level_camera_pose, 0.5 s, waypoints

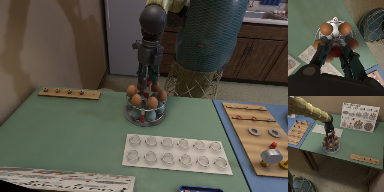R 38 368 567, 0 100 1, 85 0 53, 40. Base. Camera 541, 4 62 78, 100 -6 0
R510592392500600501585500553040 B500500500

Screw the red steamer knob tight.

R510592392500600500501500600040
